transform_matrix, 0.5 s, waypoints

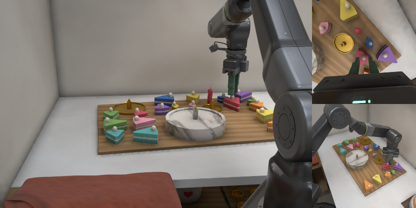R 457 -546 70, 0 0 -100, 7 -100 0, 26. Base. Camera -46 599 462, 56 -76 -34, -80 -59 0
matrix: 0.998 0.069 0.003 0.457 0.069 -0.998 0.003 -0.546 0.003 -0.003 -1.000 0.070; gripper: 0.026
base: 0.000 0.000 0.000

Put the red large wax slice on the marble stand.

matrix: 0.997 0.077 0.002 0.458 0.077 -0.997 0.004 -0.546 0.002 -0.004 -1.000 0.054; gripper: 0.000
base: -0.001 0.000 0.000
